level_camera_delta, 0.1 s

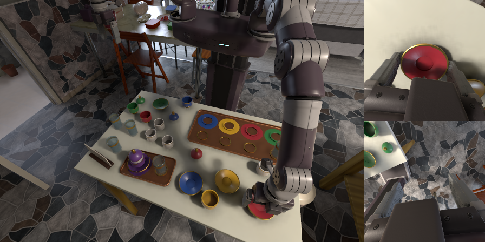R -366 334 867, 0 100 0, -83 0 56, 94. L 242 613 167, 0 100 1, -98 0 22, 94. Base. Camera 1433, -3 74 67, 100 4 0

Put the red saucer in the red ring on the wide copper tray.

R500500500500500500500 L500500500500500500486 B500500500
